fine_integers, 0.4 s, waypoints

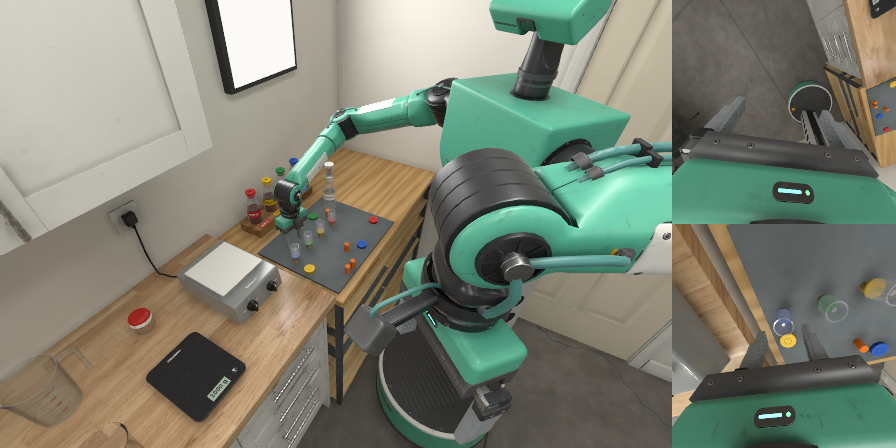R 572 -321 122, 0 0 -100, -84 -54 0, 51. L 541 451 589, 0 0 -100, 0 -100 0, 110. Base. Camera 689 583 932, -23 -74 -64, -95 30 -1
57219,-32077,12165,-27557,15066,65,5134,54131,45055,58870,31405,-1,-22,11000,0,0,0

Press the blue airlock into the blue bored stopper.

57232,-31943,7138,-27568,15053,46,5134,54148,45048,58859,31417,0,-26,11000,0,-2,-3
